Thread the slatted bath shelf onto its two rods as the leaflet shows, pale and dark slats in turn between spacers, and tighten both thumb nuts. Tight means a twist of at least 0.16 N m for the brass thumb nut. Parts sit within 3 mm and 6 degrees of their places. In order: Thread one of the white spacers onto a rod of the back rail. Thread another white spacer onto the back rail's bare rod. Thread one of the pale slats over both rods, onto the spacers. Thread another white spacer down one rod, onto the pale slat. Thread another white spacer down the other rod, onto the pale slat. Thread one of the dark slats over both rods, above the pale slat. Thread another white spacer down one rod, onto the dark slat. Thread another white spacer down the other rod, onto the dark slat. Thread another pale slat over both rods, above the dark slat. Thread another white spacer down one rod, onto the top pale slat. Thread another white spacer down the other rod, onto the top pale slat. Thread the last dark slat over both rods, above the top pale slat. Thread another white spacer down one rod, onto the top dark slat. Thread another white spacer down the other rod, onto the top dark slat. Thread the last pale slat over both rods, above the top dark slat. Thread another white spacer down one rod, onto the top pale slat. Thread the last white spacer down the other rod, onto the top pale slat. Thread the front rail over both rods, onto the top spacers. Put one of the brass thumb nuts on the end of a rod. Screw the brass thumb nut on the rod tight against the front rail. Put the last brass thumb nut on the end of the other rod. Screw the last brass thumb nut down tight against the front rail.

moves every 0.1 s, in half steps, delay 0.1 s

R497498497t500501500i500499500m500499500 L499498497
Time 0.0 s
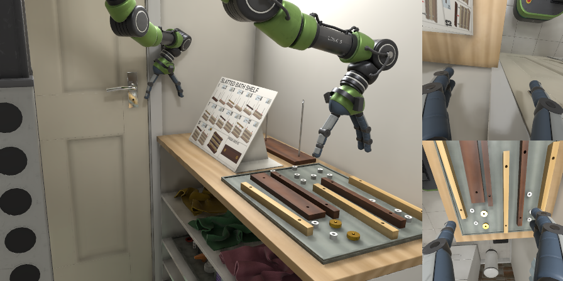C516 R582574485500600500591500541126t500425646i512574647m488574647e521488467 L452574668500600500409500459126t500575645i512426647m488426647e432500598

R496506488500498500500t500509500i500491500m500491500 L505506487503500497500
R495516472501496498500t500512500i500488500m500488500 L518518473508502492500
R492536442502492496500t500511500i500489500m500489500 L536536441514506486500
R487554412502488496500t500510499i500490499m500490499 L551554411522508479500
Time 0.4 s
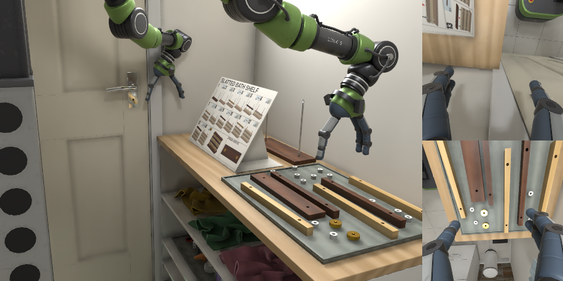C516 R582575483500600500591500543111t500435646i512563647m488563647e521488466 L454576665502600502409503459126t500575645i512426647m488426647e431502596

R478566387502484494500t500511500i500489500m500489500 L554560377526508474500
R470568370502484494500t500511500i500489500m500489500 L545558356526508470500
R458562363500482494500t500512500i500488500m500488500 L529544343524508469500
R448552359500482496500t500511500i500489500m500489500 L511530335519506471500
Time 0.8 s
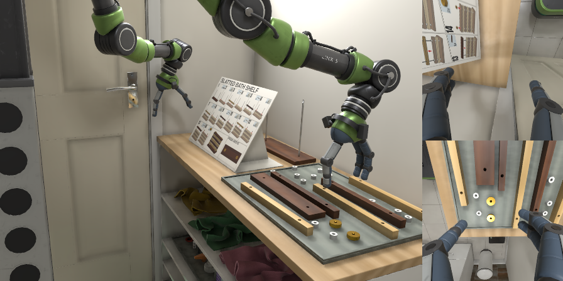C516 R579586464503600502586497550086t500448646i512551647m488551647e515496458 L463586646517597516409522466126t500575645i512426647m488426647e425514574

R437538361500482496500t500511500i500489500m500489500 L499516332513504475500
R427522363498484495500t500511500i500488500m500488500 L492506332509504480500
R418506366498486495500t500512500i500488500m500488500 L497502332508502482500
R412490370497488497500t500512500i500488500m500488500 L503506332510502482500
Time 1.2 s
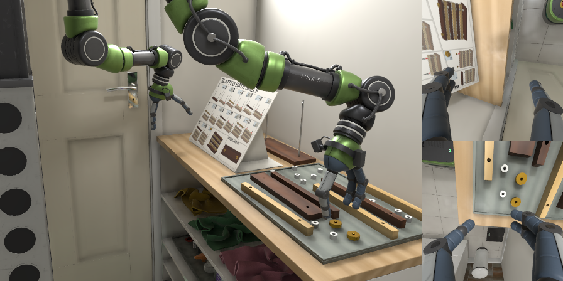C516 R569593440505600502581494559059t500461646i512537647m488537647e500507447 L464589617531592523412537470126t500575645i512426647m488426647e409520547

R406480374498490499500t500512500i500488500m500488500 L505514333509504478500
R404474377497490501500t500513500i500487500m500487500 L502522334509508473500
R405474375497490501500t500505499i500496499m500496499 L484526337508512466500
R407476374498490504500t500515495i500488497m500488497 L460524342504514458500
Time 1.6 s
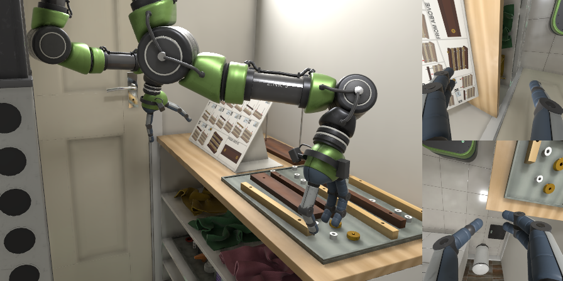C516 R553590419506600503577494564030t500476646i512523647m488523647e482516441 L465591589542586528417549475126t500575645i512426647m488426647e389517532

R408478373498490504500t500504499i500497499m500497499 L432518352500516454500
R411482371498490504500t500513496i500490497m500490497 L412510363496518453500
R411482371498490504500t500496502i500502501m500502501 L408502388494516458500
R411482371496490505500t500505499i500496499m500496499 L420498417494514467500
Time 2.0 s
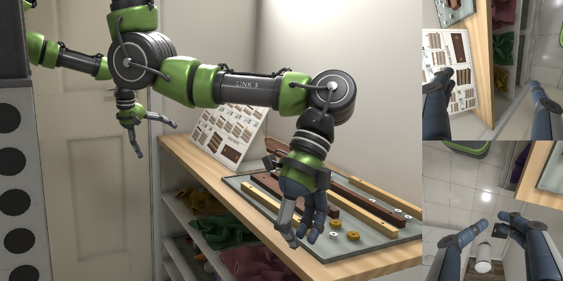C516 R538586397504600503573495568012t500486643i512516645m488516645e470518439 L455593564565572524429569483126t500575645i512426647m488426647e361506527

R407480374496490505500t500493503i500504502m500504502 L446498449496508479500
R407478376496490505500 L472500473
R409474381497492503500 L491500490498502495500
R413472387497492503500 L499500497
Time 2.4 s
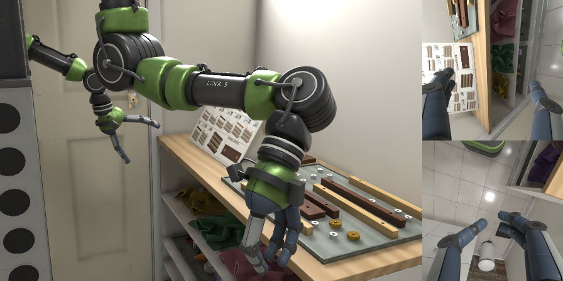C516 R522583375502600502569497573020t500481645i512518646m488518646e464519437 L446593555574565520437576484126t500575645i512426647m488426647e347496530

R423476405495494502500
R440480425495494502500
R461488453
R481492477
